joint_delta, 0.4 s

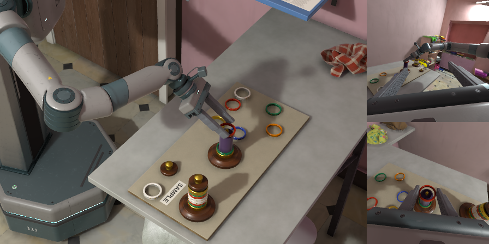R joints 84 45 -92 101 -141 64 73, 799 -269 149, 74 -4 -67, -5 -100 0, 54. L joints 68 74 -76 127 -14 26 -68, 498 148 318, 21 -98 -7, -92 -22 32, 128. Torso joints 686. Camera 988 -1554 1510, -17 67 -72, 97 26 1

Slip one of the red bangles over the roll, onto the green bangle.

R447492497482440474526496
